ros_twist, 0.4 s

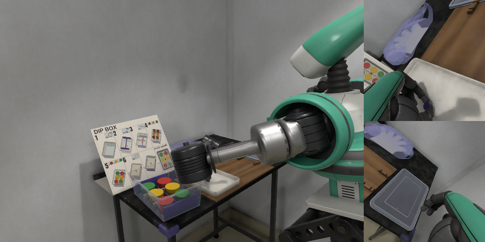R 354 -386 998, 1 -1 -100, 100 1 1, 66, tips 15 6 125, 24 88 126, 6 87 126, -10 40 66, -22 39 60. L 513 103 815, 0 0 -100, -89 46 0, 2, tips 15 -34 123, 16 -59 124, 6 -43 72, -10 -40 64, -21 -39 58. Base. Camera -221 845 1341, 74 -62 -24, -65 -76 -5

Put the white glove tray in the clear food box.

right_twist: {linear: {x: 0.000, y: 0.000, z: 0.000}, angular: {x: 0.00, y: 0.00, z: 0.00}}
right_gripper: {position: 0.066}
right_thumb: {thumb_x: 0.000, thumb_y: 0.000, thumb_z: 0.000}
right_index: {index_x: 0.000, index_y: 0.000, index_z: 0.000}
right_middle: {middle_x: 0.000, middle_y: 0.000, middle_z: 0.000}
right_ring: {ring_x: 0.000, ring_y: 0.000, ring_z: 0.000}
right_little: {little_x: 0.000, little_y: 0.000, little_z: 0.000}
left_twist: {linear: {x: 0.003, y: -0.002, z: 0.050}, angular: {x: 0.00, y: 0.00, z: 0.00}}
left_gripper: {position: 0.000}
left_thumb: {thumb_x: -0.001, thumb_y: -0.003, thumb_z: -0.001}
left_index: {index_x: 0.000, index_y: 0.004, index_z: -0.002}
left_middle: {middle_x: 0.000, middle_y: 0.000, middle_z: -0.011}
left_ring: {ring_x: 0.000, ring_y: 0.000, ring_z: -0.009}
left_little: {little_x: 0.001, little_y: -0.002, little_z: -0.006}
cmd_vel: {linear: {x: 0.000, y: 0.000}, angular: {z: 0.000}}
